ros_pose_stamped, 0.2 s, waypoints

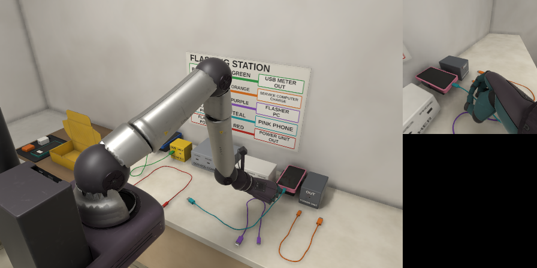R 604 -191 1002, 62 4 -78, 17 -98 8, 0, tips 18 41 103, 19 54 105, 7 44 70, -10 40 63, -21 39 56. Base. Camera -258 -480 1723, 73 50 -47, 56 -83 -2
pose: {position: {x: 0.6041, y: -0.1911, z: 1.0019}, orientation: {x: 0.940, y: 0.093, z: 0.329, w: 0.009}}
gripper: {position: 0.0000}
thumb: {thumb_x: 0.0184, thumb_y: 0.0405, thumb_z: 0.1034}
index: {index_x: 0.0195, index_y: 0.0540, index_z: 0.1048}
middle: {middle_x: 0.0065, middle_y: 0.0438, middle_z: 0.0705}
ring: {ring_x: -0.0096, ring_y: 0.0404, ring_z: 0.0628}
little: {little_x: -0.0208, little_y: 0.0391, little_z: 0.0564}
base: {forward: 0.0000, left: 0.0000, turn_left: 0.000}

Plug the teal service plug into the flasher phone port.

pose: {position: {x: 0.5803, y: -0.1491, z: 1.0006}, orientation: {x: 0.922, y: 0.173, z: 0.343, w: -0.035}}
thumb: {thumb_x: 0.0170, thumb_y: 0.0355, thumb_z: 0.1053}
index: {index_x: 0.0184, index_y: 0.0580, index_z: 0.1078}
middle: {middle_x: 0.0065, middle_y: 0.0428, middle_z: 0.0735}
ring: {ring_x: -0.0096, ring_y: 0.0404, ring_z: 0.0648}
little: {little_x: -0.0208, little_y: 0.0391, little_z: 0.0584}
base: {forward: 0.0000, left: 0.0001, turn_left: 0.000}
